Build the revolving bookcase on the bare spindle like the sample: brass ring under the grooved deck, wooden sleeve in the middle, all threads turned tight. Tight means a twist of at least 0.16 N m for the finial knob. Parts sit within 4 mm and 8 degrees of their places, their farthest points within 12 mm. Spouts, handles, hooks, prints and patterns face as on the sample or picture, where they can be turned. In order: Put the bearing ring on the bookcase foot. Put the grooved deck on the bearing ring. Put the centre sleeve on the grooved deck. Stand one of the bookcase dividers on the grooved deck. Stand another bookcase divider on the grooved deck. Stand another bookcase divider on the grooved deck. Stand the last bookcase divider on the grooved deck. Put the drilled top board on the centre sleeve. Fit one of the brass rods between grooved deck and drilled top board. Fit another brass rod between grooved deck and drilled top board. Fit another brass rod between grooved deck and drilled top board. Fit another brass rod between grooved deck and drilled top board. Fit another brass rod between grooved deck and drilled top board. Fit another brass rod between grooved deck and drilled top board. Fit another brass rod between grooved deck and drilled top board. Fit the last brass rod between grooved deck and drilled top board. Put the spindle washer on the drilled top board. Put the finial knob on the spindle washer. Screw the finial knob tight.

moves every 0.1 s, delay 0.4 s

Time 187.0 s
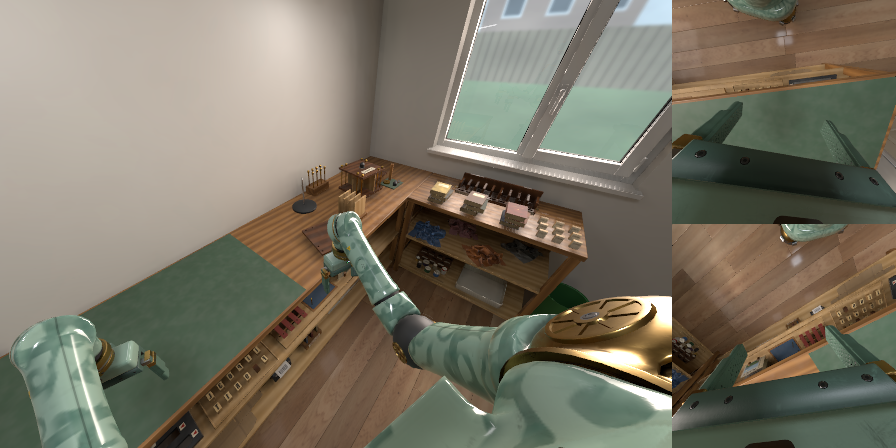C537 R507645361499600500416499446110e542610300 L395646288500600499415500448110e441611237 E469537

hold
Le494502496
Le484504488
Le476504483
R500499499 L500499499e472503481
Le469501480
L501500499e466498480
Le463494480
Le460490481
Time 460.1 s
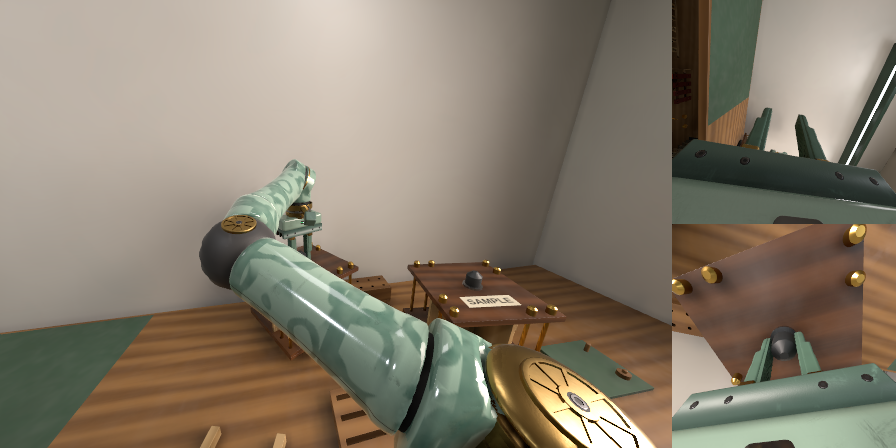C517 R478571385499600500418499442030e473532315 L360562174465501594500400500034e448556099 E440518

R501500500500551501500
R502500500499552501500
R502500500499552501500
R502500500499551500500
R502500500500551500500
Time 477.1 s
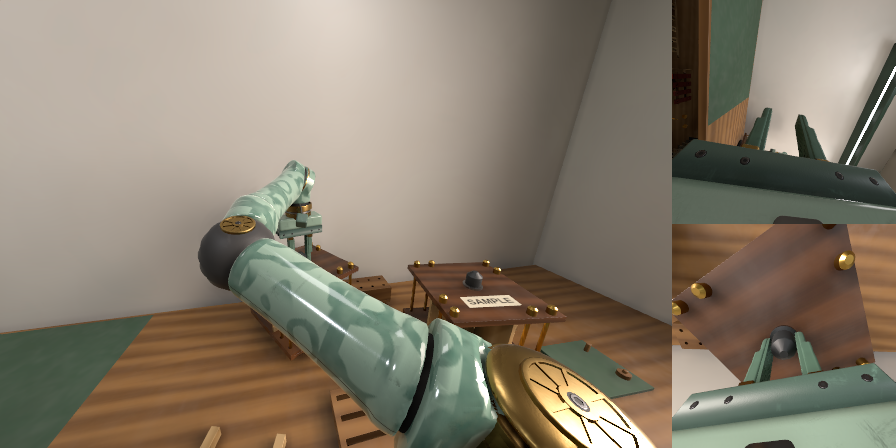C517 R477572385499600501408500461031e473532314 L360562173465501594500400501034e448556099 E440518

R502501498499557501500
R502501498499557501500
R502501498499557501500
R501501498499557500500
R501501498499556500500
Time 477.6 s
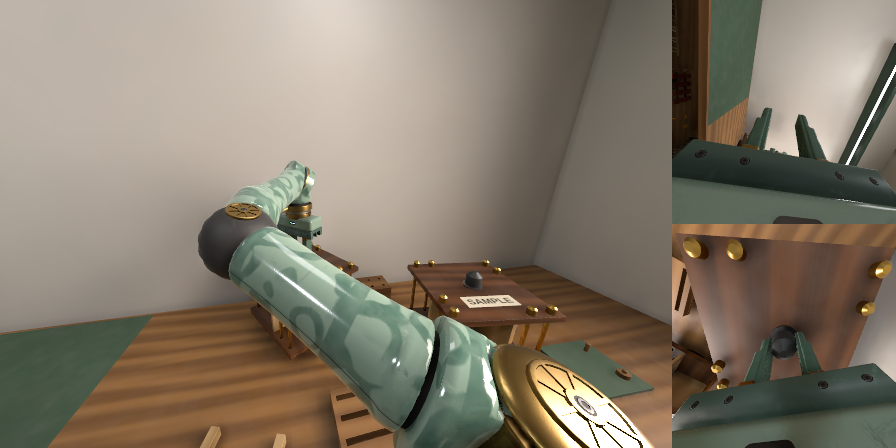C517 R478572385499600501419499559031e474528314 L360562173465501594500400501034e448556099 E440518

R501501499499555501500
R501501499499547501500
R501501499499535500500
R501501499499519500500
R501501499499507500500
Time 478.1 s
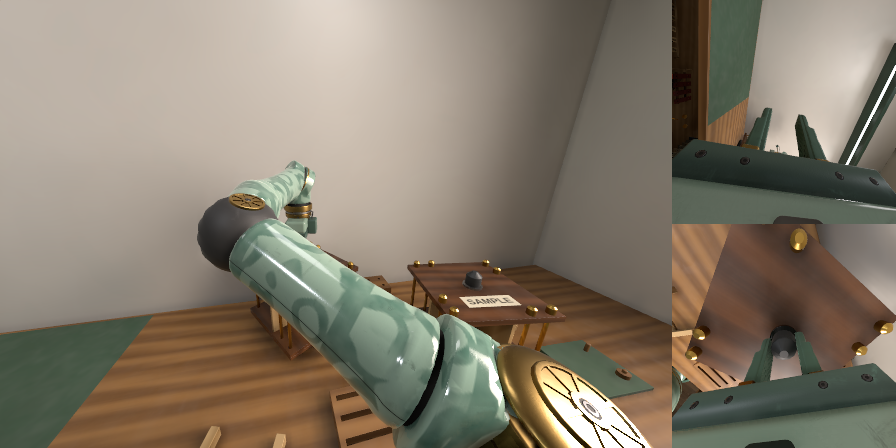C517 R478572385499600501498499600031e474525313 L360562174465501594500400501034e448556099 E440518

hold
hold
R501500500500500500500
hold
hold
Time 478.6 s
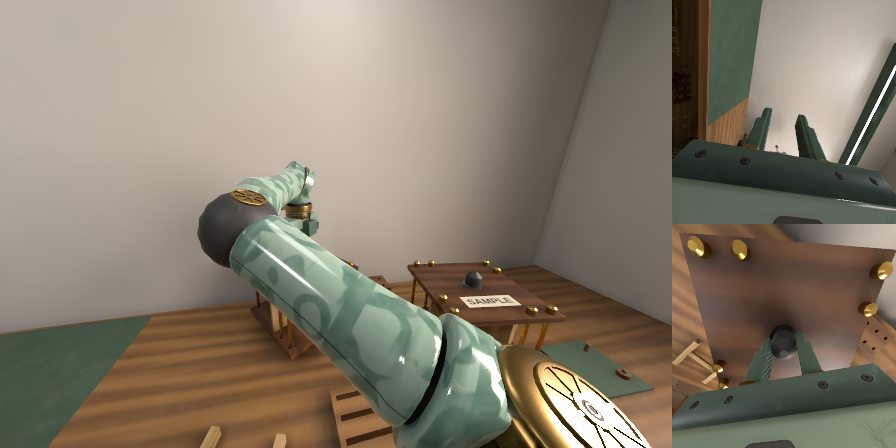C517 R478572385499600501549500587031e475524313 L360562174465501594500400501034e448556099 E440518

hold
R501500500500500500512
hold
R500499500500499500500
R500499499499491500500
R501500499499480501500
R501501500500465501500
R501501500501453500500
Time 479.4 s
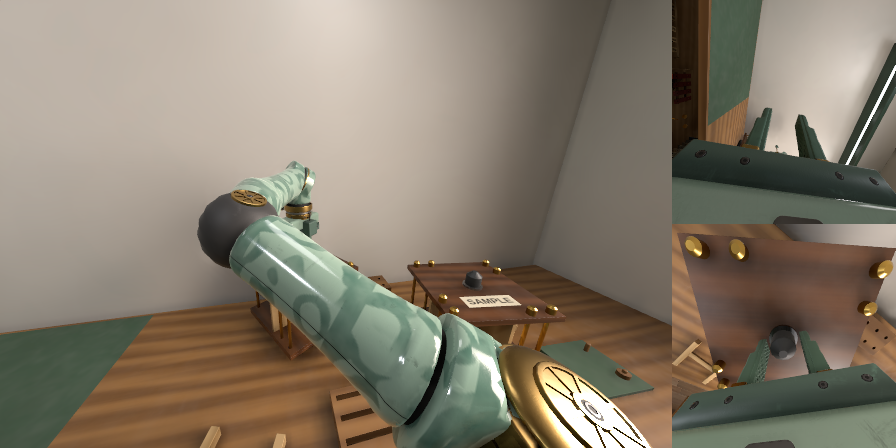C517 R478572385499600501550500587043e475524313 L360561173465501594500400501034e448556099 E440518

R500500499501446500500
R501499499500444500500
R501499500500443500500
R501500500501443500500
R500500500501443500500
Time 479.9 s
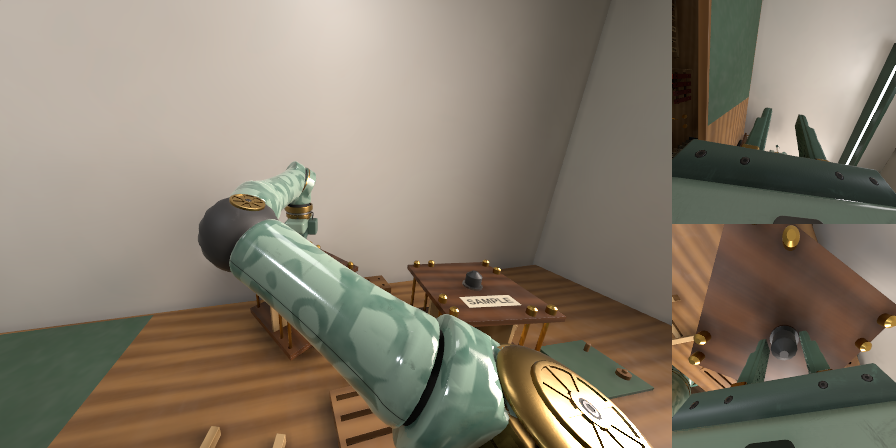C517 R478572385498600500505500600043e474525313 L360561173465501594500400501034e448556099 E440518

R500499500500443500500
R500499500500443500500
R501499500501443500500
R501500500501444500500
R501500500500444500500
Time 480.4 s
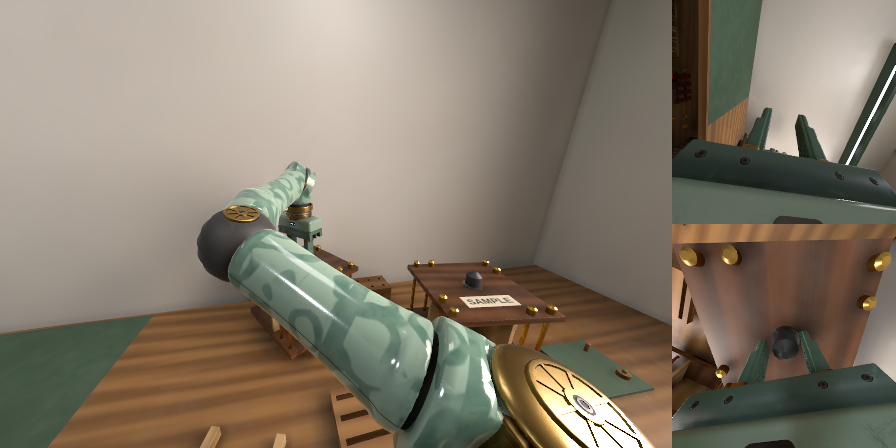C517 R478572385498600501417498556043e473529314 L360562174465501594500400501034e448556099 E440518

R500500500500443500500
R500500500501443500500
R500499500501443500500
R501499499501443500500
R501499500501444500500
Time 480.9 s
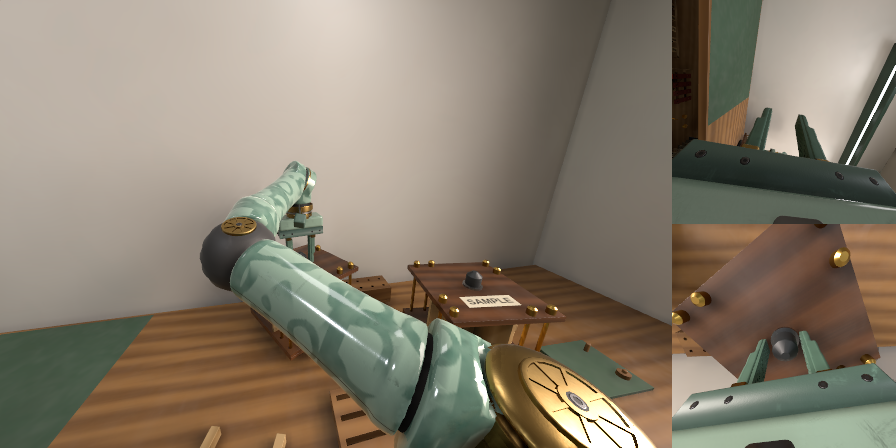C517 R478572385499600500414499449043e473533315 L360562174465501594500400501034e448556099 E440518

R500500500501444500500
R500499500500443500500
R501500499500443500500
R501499500501444500500
R501500500501444500500
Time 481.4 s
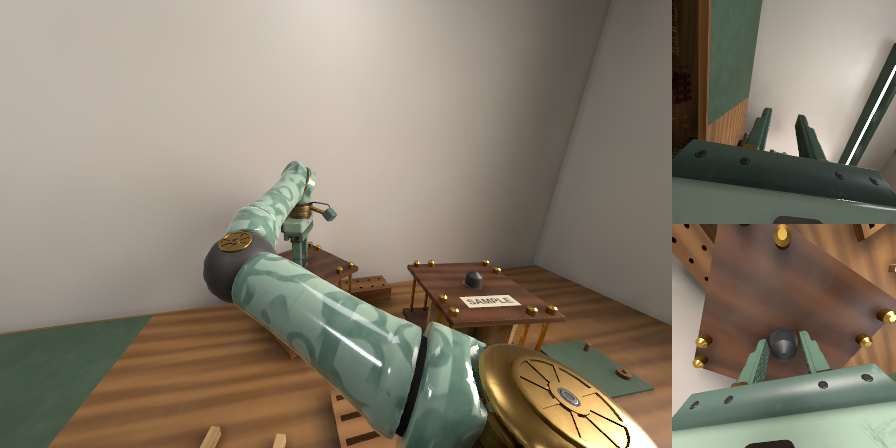C517 R478572385498600500499500400043e472538316 L360562174465501594500400501034e448556099 E440518

R500499500501443500500
R500500500501443500500e500506501
R501499500501444500500
R501499499501444500500
R501500500500452500500
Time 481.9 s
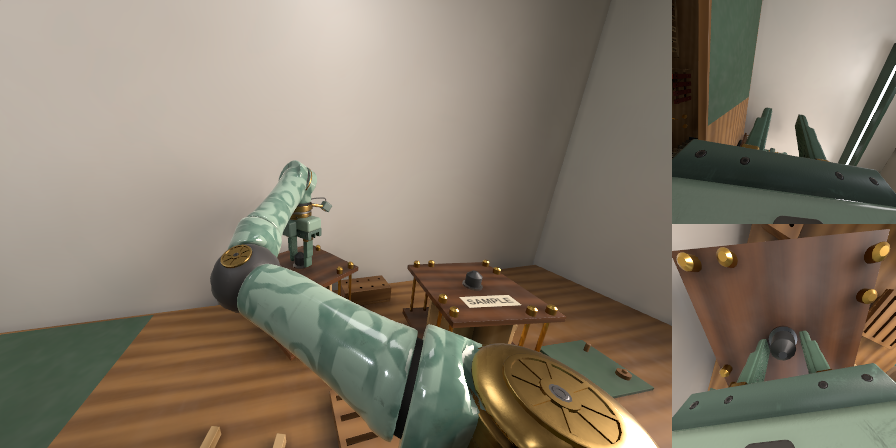C517 R478572385498600500579501439043e473543318 L360562174465501594500400501034e448556099 E440518

R500500500500463500500
R500500500500478500500
R501499499500491500500
hold
R501499500500500500492
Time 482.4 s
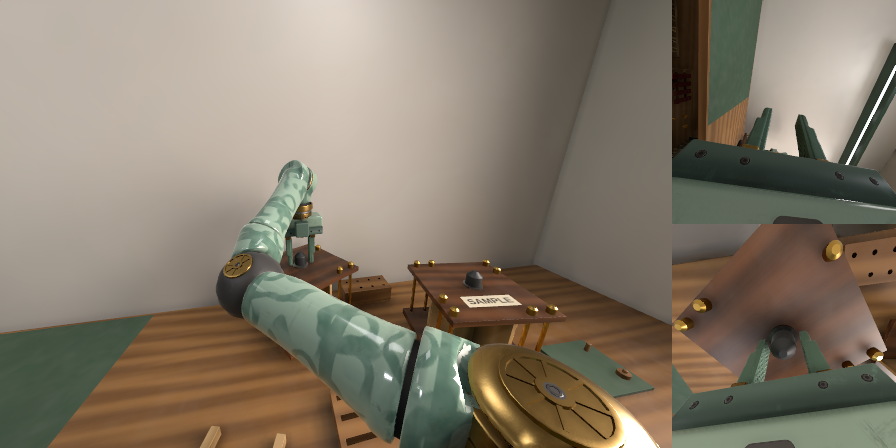C517 R478572385499600500592501539043e473547319 L360561173465501594500400501034e448556099 E440518

R500500500
R500500500500501500492
hold
R501500500500500500492
hold
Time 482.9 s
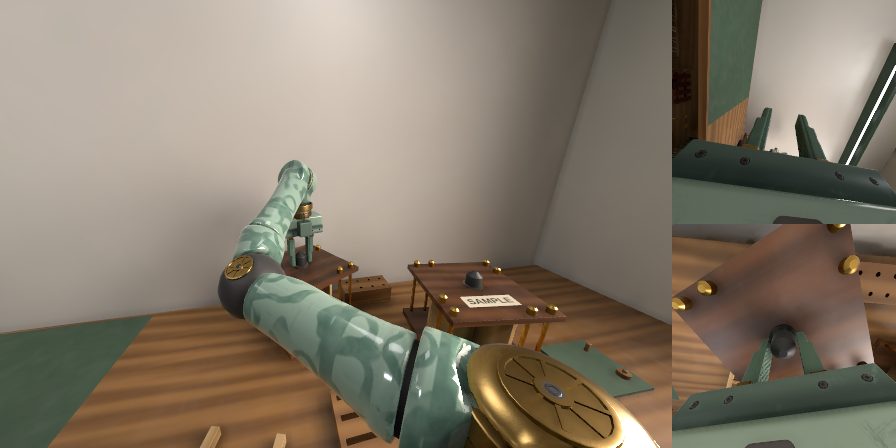C517 R478572385499600500586501552035e473547320 L360561173465501594500400501034e448556099 E440518

hold
R501500500500508500500
R501500500500520500500
R501500500500535500500
R501500500500547500500
R501500500499554500500
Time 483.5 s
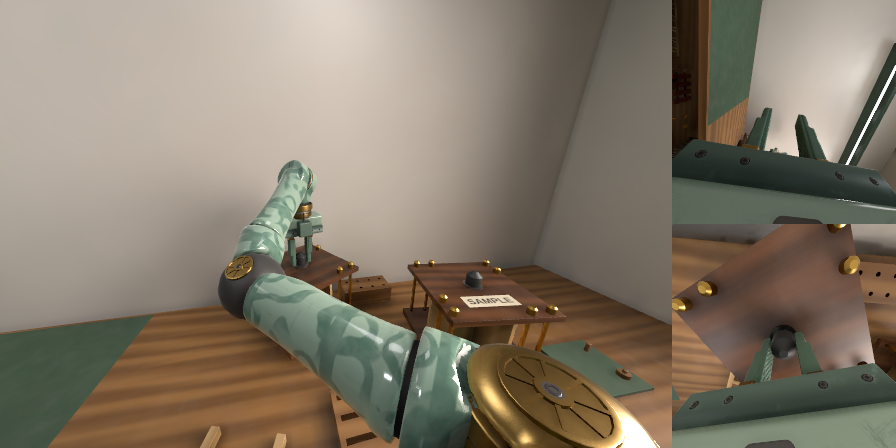C517 R478572385499600500586501551031e473548320 L360561173465501594500400501034e448556099 E440518

R501500500499557500500
R501500500499557501500
R502500500499557501500
R502500500499557500500
R502500500499557500500
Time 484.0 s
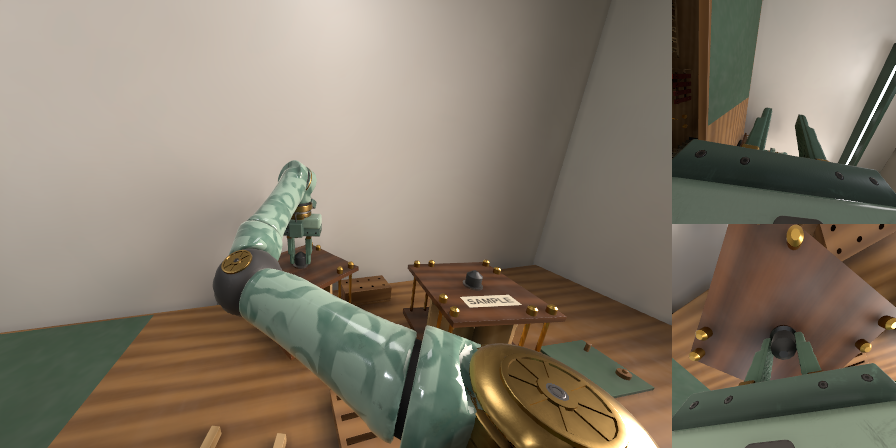C517 R478572385499600500600501498031e473544318 L360561174465501594500400500034e448556099 E440518

R502500499499556500500
R502500499499556500500
R502501499499557500500
R502501499499557500500
R503501499498557500500
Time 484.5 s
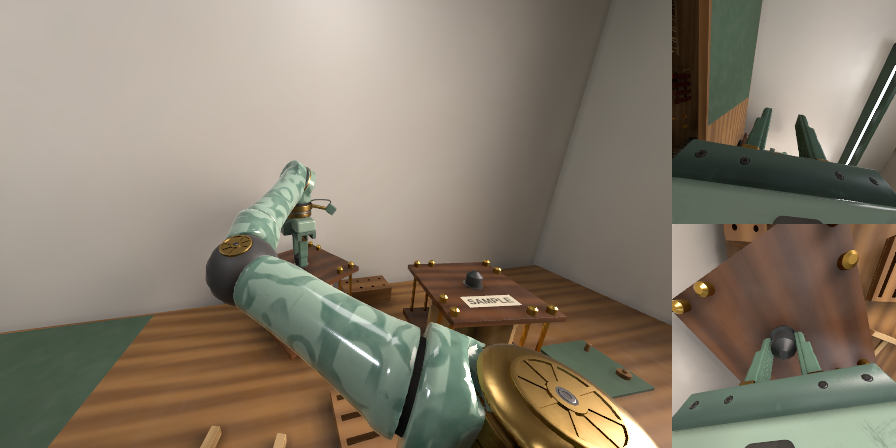C517 R478572385498600500540501408031e472539316 L360561173465501594500400500034e448556099 E440518

R503501499498557501500
R502501498498557501500
R502501498498556501500
R502501498498556501500
R502501498499557501500
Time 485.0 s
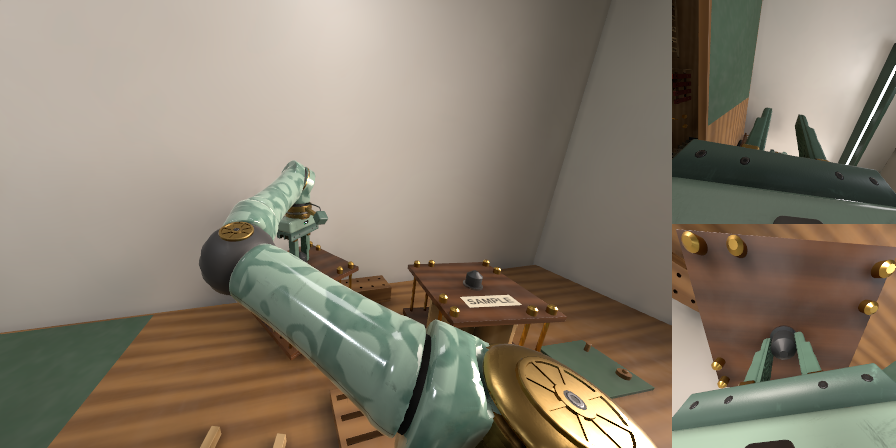C517 R477572385499600501442500418031e473534315 L360561173465501594500400501034e448556099 E440518

R502501498499557501500
R502501498499557501500
R502501498499557501500
R502501498499557501500
R502501498499556501500
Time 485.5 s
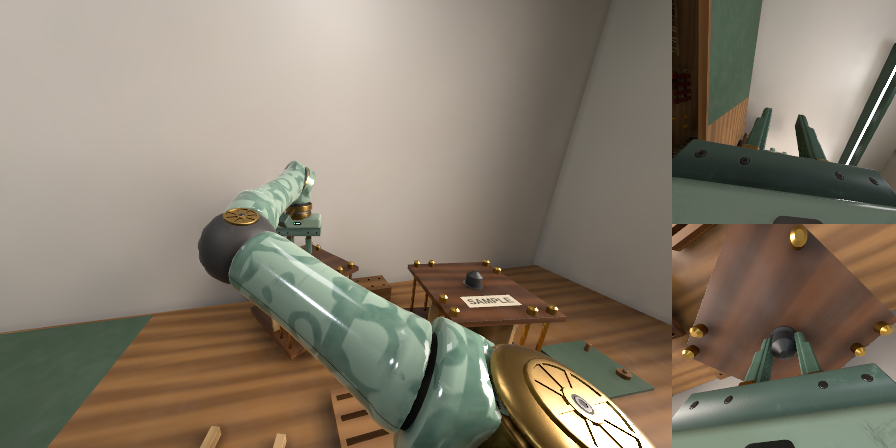C517 R478572385499600501400499507031e473529314 L360561173465501594500400501034e448556099 E440518

R502501498499556501500
R501501498499557500500
R501501499499557500500
R501501499499549500500
R501501499499537500500
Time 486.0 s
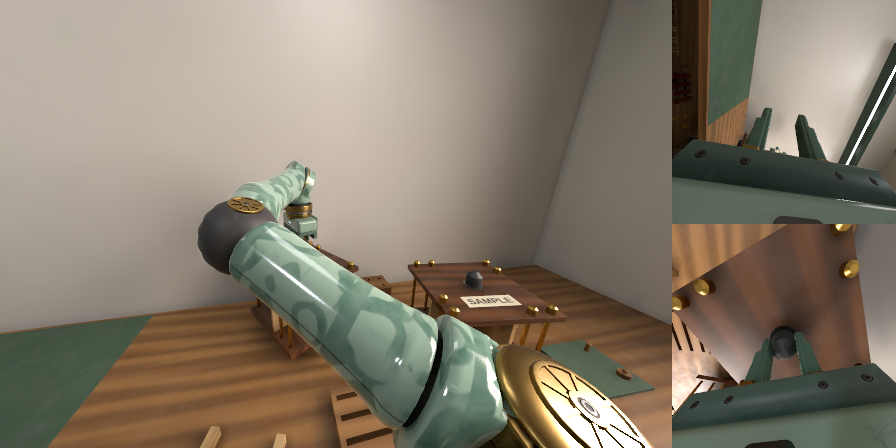C517 R478572385499600501455499589031e474526313 L360561173465501594500400501034e448556099 E440518

R501501499499522501500
R501501499499509501500
hold
hold
R501500500500500500500
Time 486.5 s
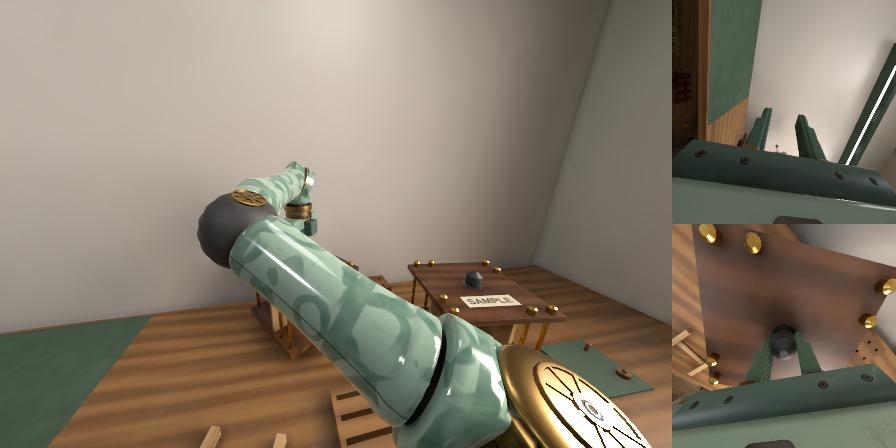C517 R478572385499600501542499591031e475524313 L360561173465501594500400501034e448556099 E440518

hold
hold
hold
R501500500500500500500
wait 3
R501500500500500500512
hold
hold
R500499500
R500499500500499500500
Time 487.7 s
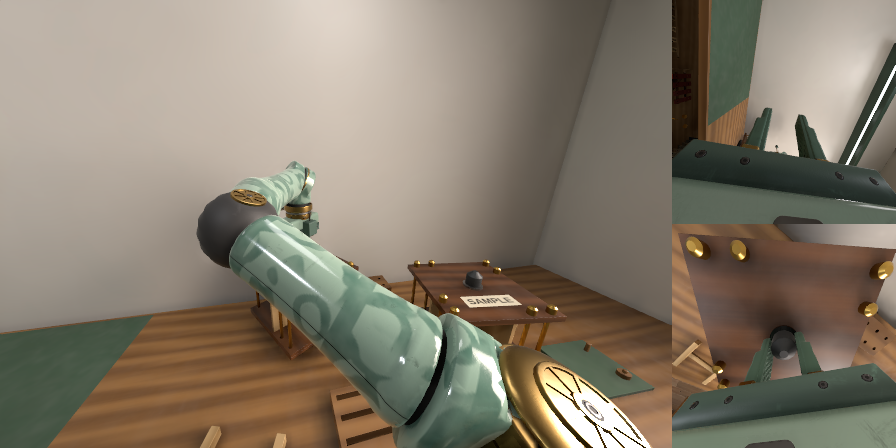C517 R478572385499600501550499587031e475524313 L360561173465501594500400501034e448556099 E440518

R501500499499490500500
R501501499499478500500
R501501499499464500500
R501500499500452500500
R501499500501445500500
R500499500501443500500
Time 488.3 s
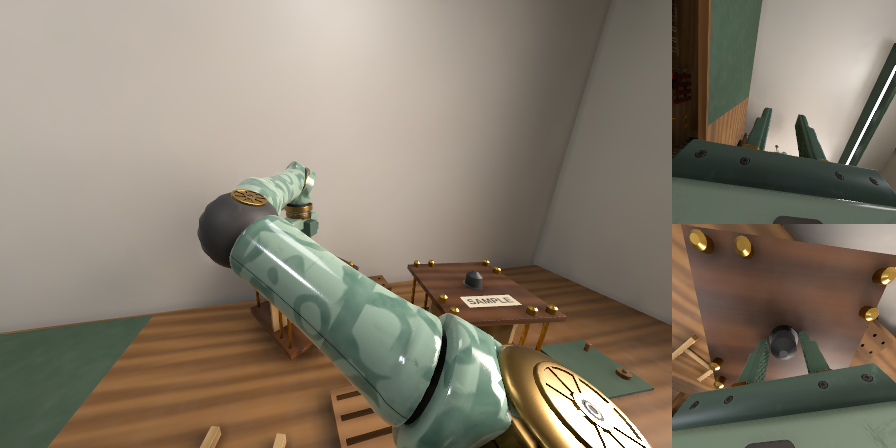C517 R478572385499600501545500589043e475524313 L360561173465501594500400501034e448556099 E440518

R500500500500443500500
R501500500500444500500
R501499500500444500500
R501499499500443500500
R500500500500443500500
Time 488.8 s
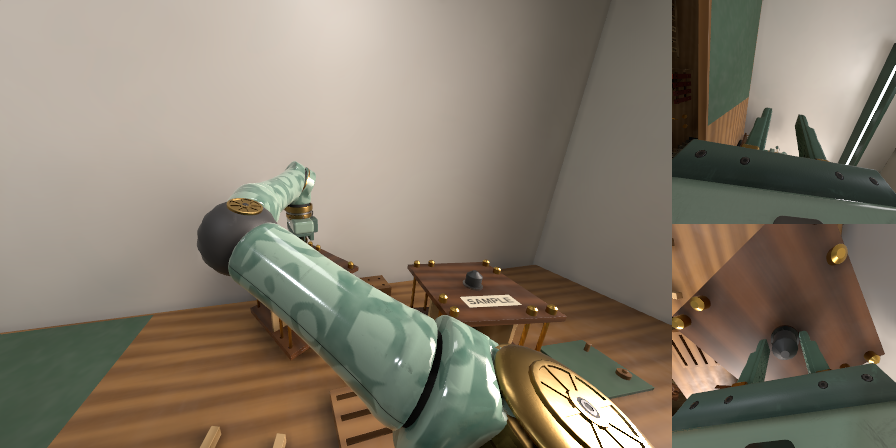C517 R478572385499600500453499588043e474526313 L360561173465501594500400501034e448556099 E440518

R500500500501443501500
R501500500501443500500
R501499500501444500500
R500499500500444500500
R500500500500443500500
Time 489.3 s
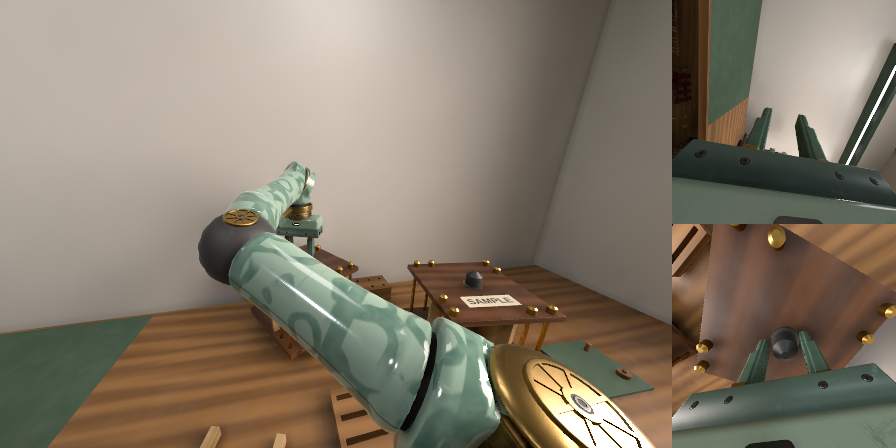C517 R478572385499600500400499506043e473530314 L360561173465501594500400501034e448556099 E440518

R501499500501443500500
R501499499501443500500
R500499499501444500500
R500500500501444500500
R500500500501443500500
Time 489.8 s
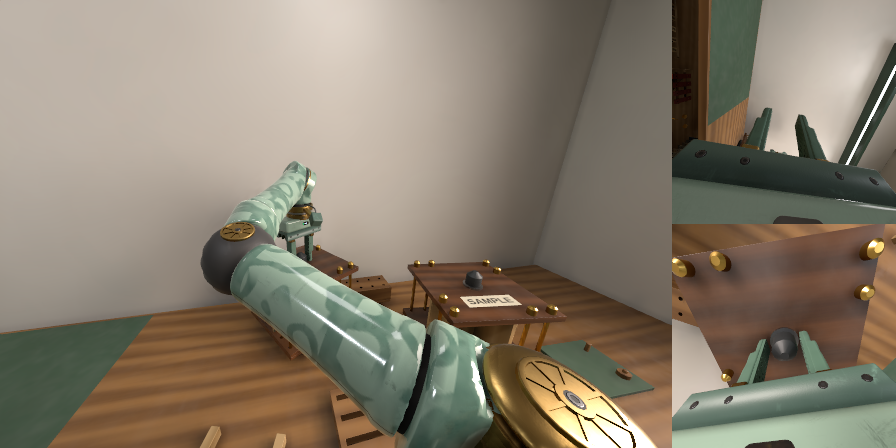C517 R478572385498600500444499417043e473535315 L360561173465501594500400501034e448556099 E440518

R501500500500443499500
R501499500500444499500
R500499500501444500500
R500499500501443501500
R501500500501443500500
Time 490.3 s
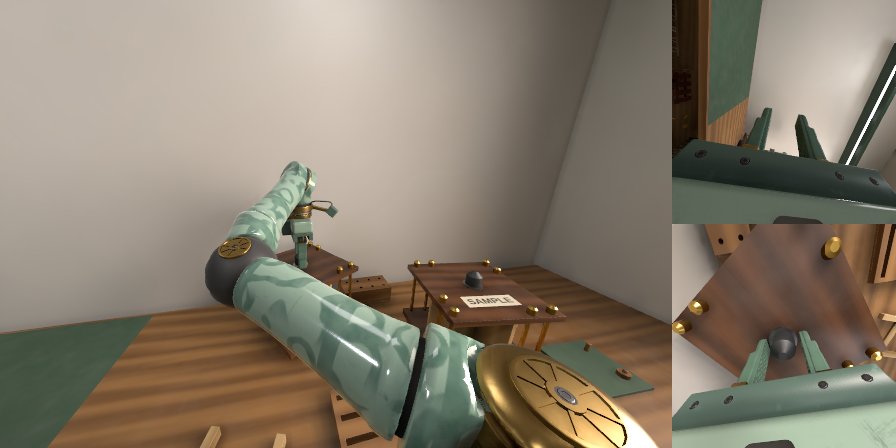C517 R478572384498600500532501405043e472540316 L360561173465501594500400501034e448556099 E440518

R501500500501444500500e500503501
R500500500500445500500
R500499499500452500500
R501500500500464500500
R501499500501480500500
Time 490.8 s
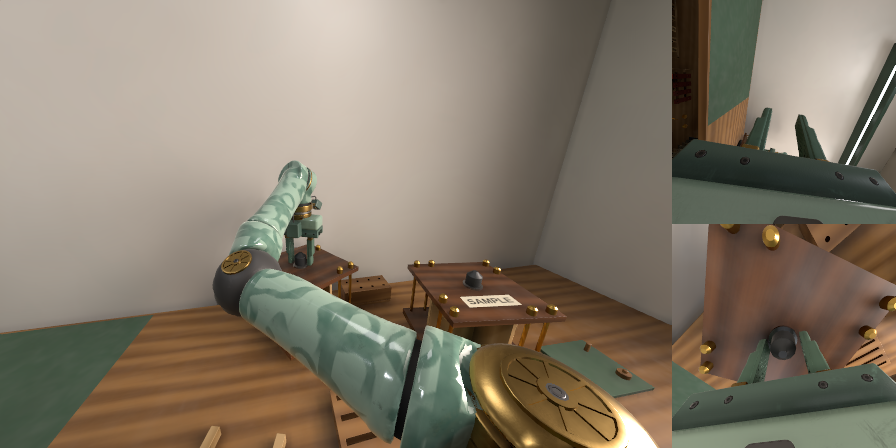C517 R478572385499600500599501489043e473545318 L360561173465501594500400501034e448556099 E440518

R501499500500492500500
hold
R501500500500500500492
hold
R500500499500501500492
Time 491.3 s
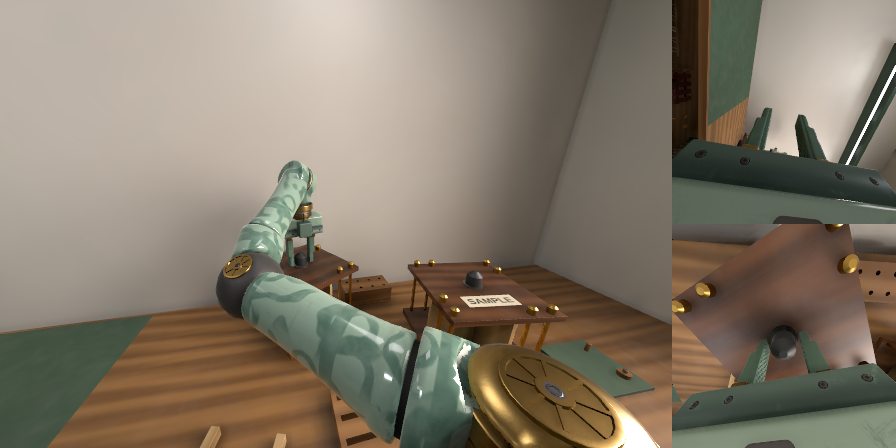C517 R478572385499600500587501550043e473547319 L360561173465501594500400501034e448556099 E440518

R500499500
R501499500500500500492
hold
R501499500500501500500
R501499500500510500500
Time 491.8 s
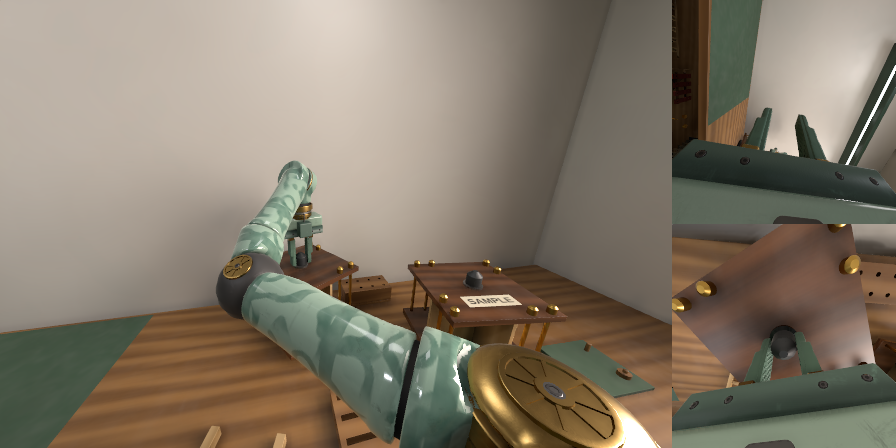C517 R478572385499600500586501551031e473547319 L360561173465501594500400501034e448556099 E440518

R501499500500521500500
R501499500500536501500
R501500500500548501500
R501500500499555500500
R501500500499556501500
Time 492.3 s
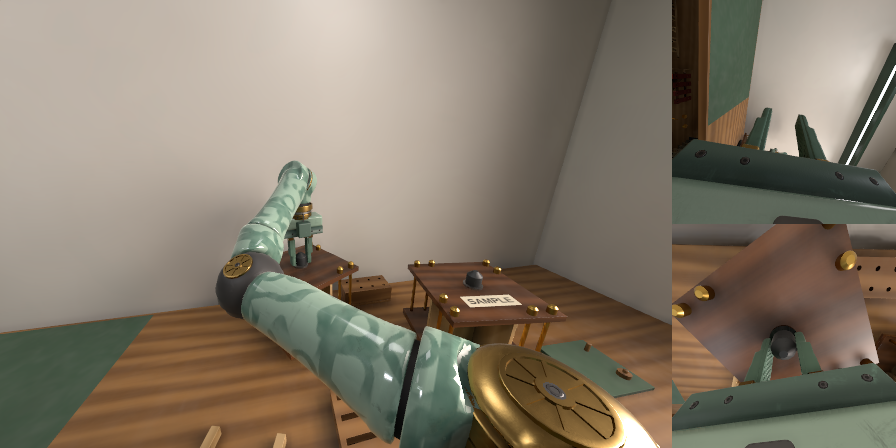C517 R478572385499600500588501547031e473547319 L360561173465501594500400501034e448556099 E440518

R501500500499557501500
R502500500499557501500
R502500500499557501500
R502500500499557500500
R502500499499556500500
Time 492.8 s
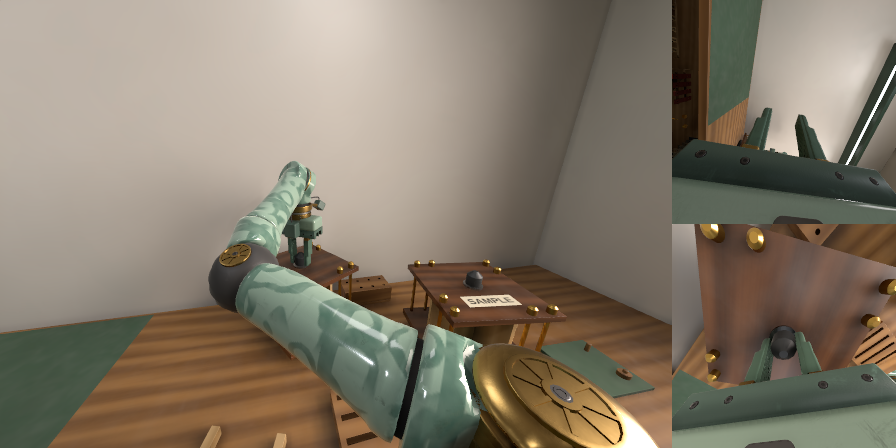C517 R478572385499600501590501456031e472543317 L360561173465501594500400500034e448556099 E440518

R502500499499556500500
R503500499499557500500
R503500499499557500500
R503500499499557501500
R503501499499557501500
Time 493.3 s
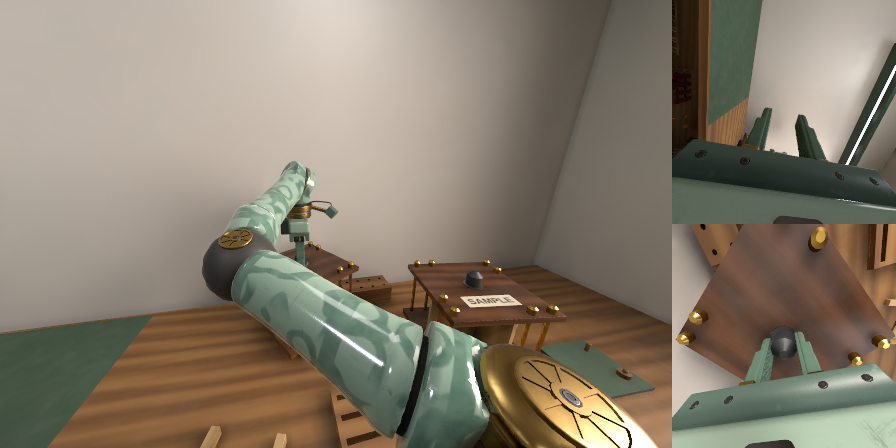C517 R478572385499600501509501400031e472537315 L360561173465501594500400501034e448556099 E440518

R503501498498557500500
R502501498498557500500
R502501498498556501500
R502501498499556501500
R502501498498557501500
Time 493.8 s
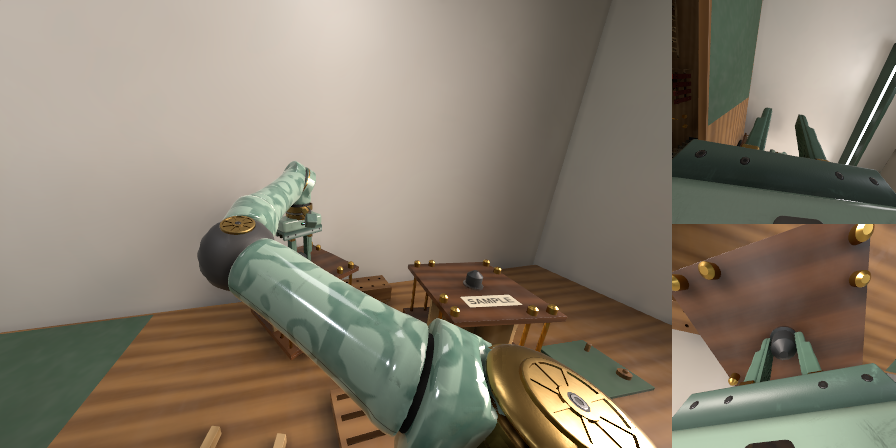C517 R478572385498600501419500442031e473532314 L360561173465501594500400501034e448556099 E440518

R502501498498557501500
R502501498499557500500
R502501498499556500500
R501499500500495500500
hold
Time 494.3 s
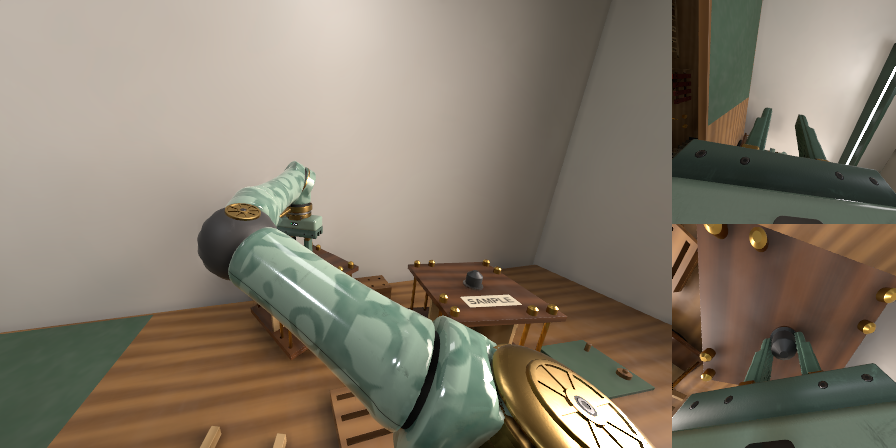C517 R478572385499600501408499539031e474528313 L360561173465501594500400501034e448556099 E440518

hold
hold
hold
R501499500500505500500
R501499500500512500500
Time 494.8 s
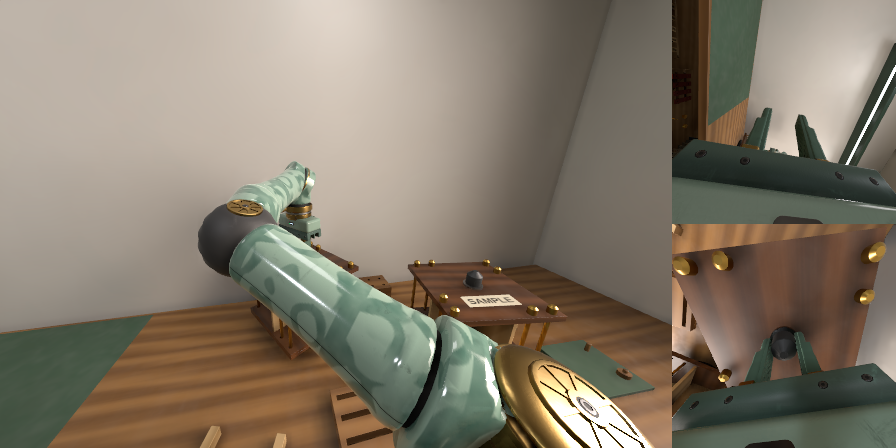C517 R478572385499600500422499562031e474527313 L360561173465501594500400501034e448556099 E440518

R501499500500516500500
R501499500500516500500
R501499500500516500500
R501499500500515500500
R501499500500510500500
hold
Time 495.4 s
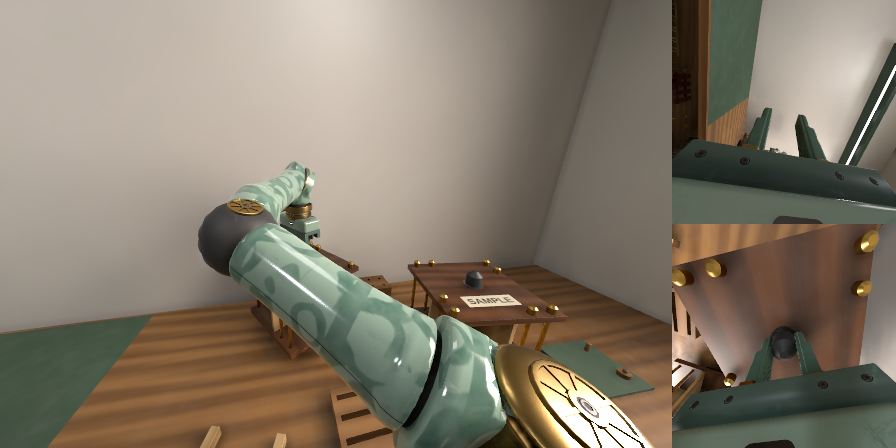C517 R478572385499600501430499572031e474527313 L360561173465501594500400501034e448556099 E440518

hold
hold
hold
R501499499
hold
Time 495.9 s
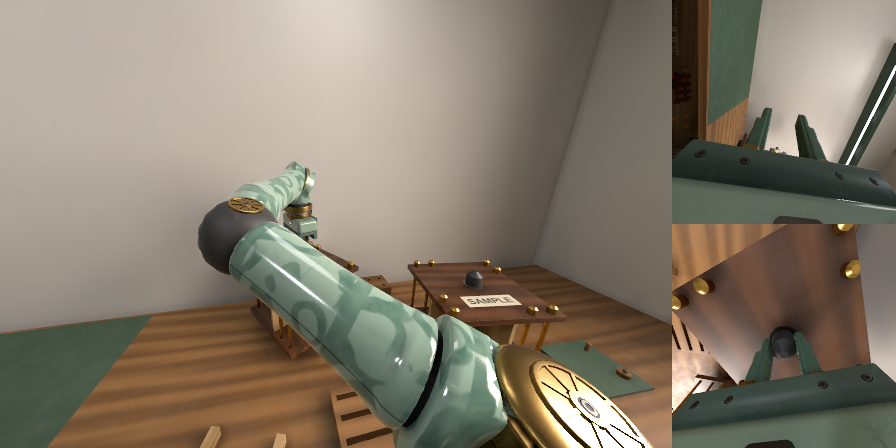C517 R478572385499600501445499584031e474526313 L360561173465501594500400501034e448556099 E440518

hold
R501499499500507500500
R501499499500512500500
R501499499500509500500
hold
R501499499
hold
R501499499500502500515
hold
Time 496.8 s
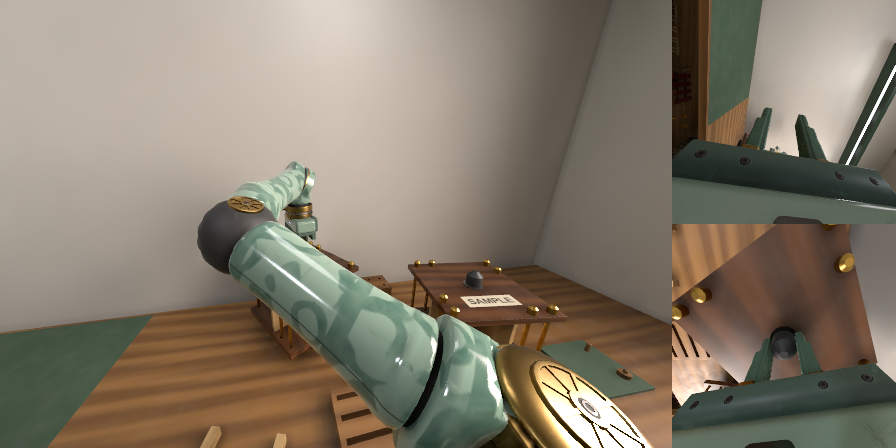C517 R478572385499600501453499588031e474526313 L360561173465501594500400501034e448556099 E440518

hold
hold
R500499500
R500493500
R500485500
R501474500
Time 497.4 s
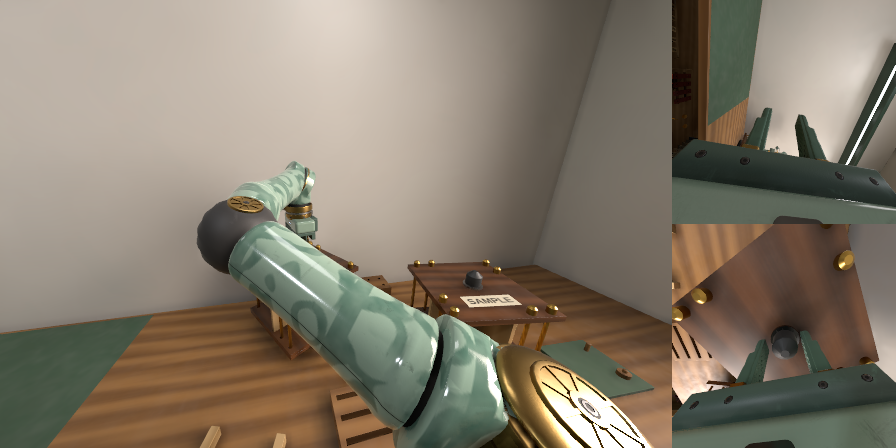C517 R478572385499600501455499589046e474526313 L360561173465501594500400501034e448556099 E440518

R501464500
R500454500
R500447500499500501500
R500446500
R501448500
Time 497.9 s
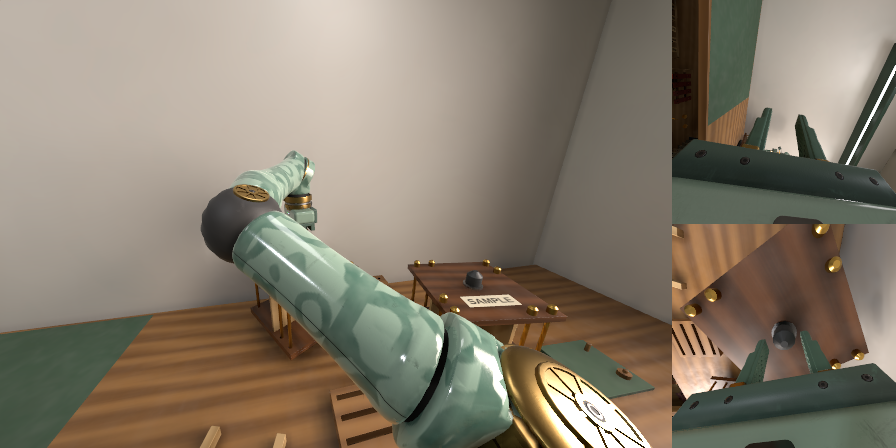C517 R478564385499600501455499589046e476522313 L360561173465501594500400501034e448556099 E440518

R500455500
R500464500
R500476500500499500500
R500485500
R500493500
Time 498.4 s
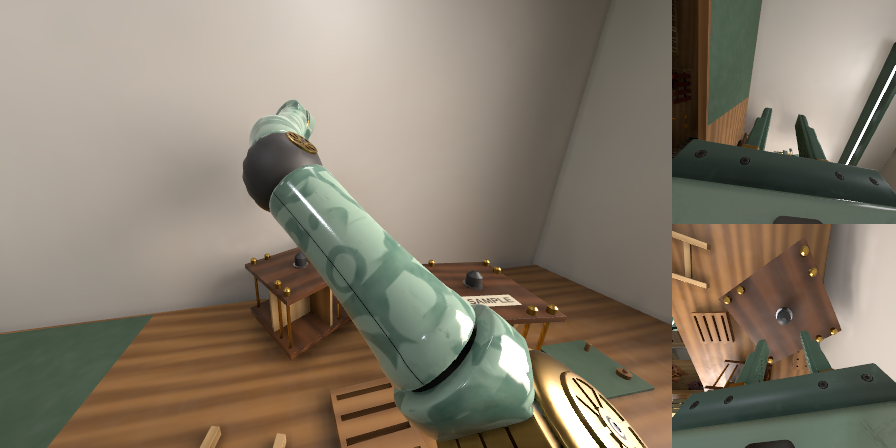C517 R478537385499600501455499589046e488508317 L360561173465500594500400500034e448556099 E440518

hold
hold
hold
hold
hold
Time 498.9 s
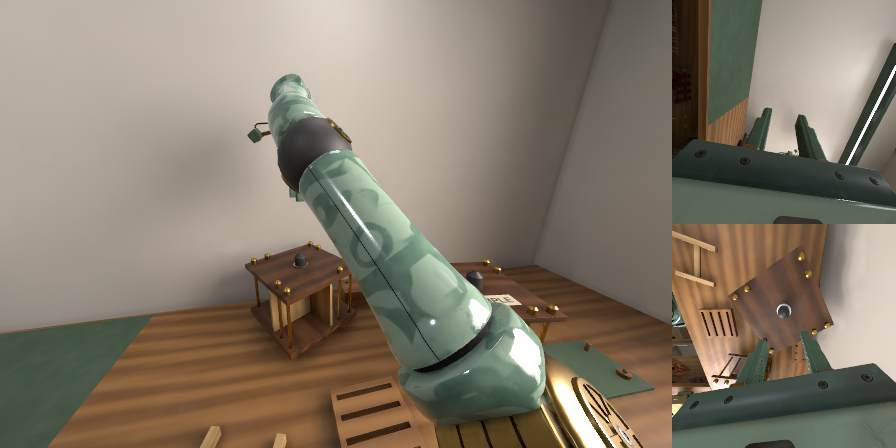C517 R478528385499600501455499589046e497503321 L360561173465501594500400501034e448556099 E440518

hold
hold
hold
hold
hold
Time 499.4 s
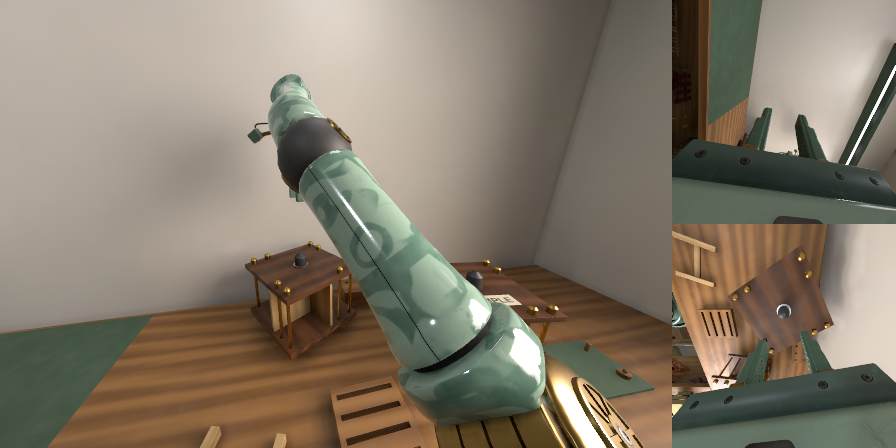C517 R478528385499600501455499589046e497503321 L360561173465501594500400501034e448556099 E440518

hold
hold
hold
hold
hold
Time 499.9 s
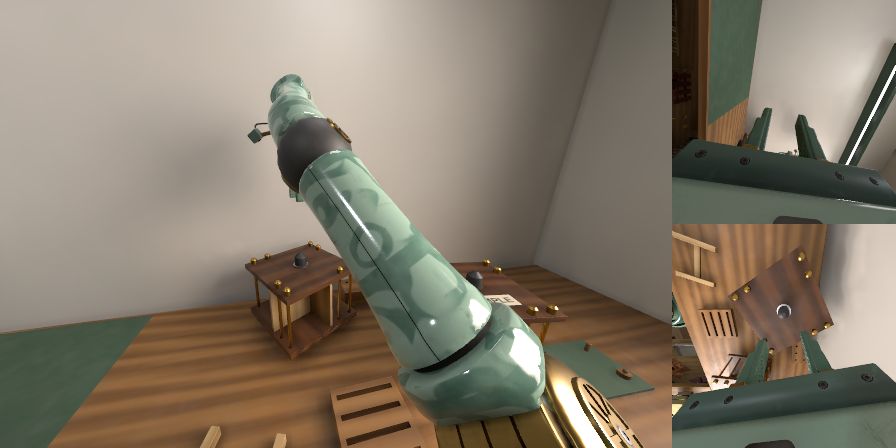C517 R478528385499600501455499589046e497503321 L360561173465501594500400501034e448556099 E440518

done
